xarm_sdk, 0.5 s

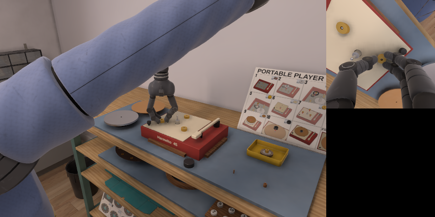R 701 -64 88, 0 1 -100, -60 80 1, 13, tips 0 -19 176, 15 18 177, -15 16 178. Base. Camera 29 -657 506, 69 61 -39, 65 -76 -3
arm.set_servo_cartesian([700.9, -64.1, 87.5, 179.6, 0.3, -143.2])
arm.set_gripper_position(74)
arm.move_thumb(0.0, -18.9, 176.5)
arm.move_index(15.2, 17.7, 177.4)
arm.move_middle(-15.2, 15.9, 177.8)
base.move(0.0, 0.0, 0.0)

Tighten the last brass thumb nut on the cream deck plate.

arm.set_servo_cartesian([697.0, -64.6, 87.6, 179.9, -0.5, -199.6])
arm.set_gripper_position(0)
arm.move_thumb(0.0, -10.2, 173.3)
arm.move_index(15.2, 12.8, 175.8)
arm.move_middle(-15.2, 11.5, 175.6)
